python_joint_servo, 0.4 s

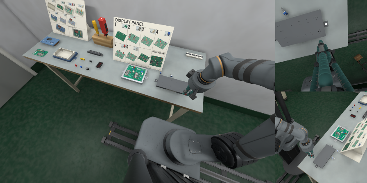R joints 74 -105 6 122 -20 51 -6, 379 -9 68, 15 0 -99, 47 -88 7, 14. Torso joints 620. Base. Camera 1 189 635, 44 16 -88, 33 -94 0
arm.servo_j([1.290, -1.841, 0.112, 2.137, -0.345, 0.890, -0.104])
arm.gripper.move(0.014)
torso.move(0.620)
base.move(0.000, 0.000, 0.000)

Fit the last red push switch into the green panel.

arm.servo_j([1.276, -2.073, 0.196, 1.953, -0.487, 0.830, 0.506])
arm.gripper.move(0.011)
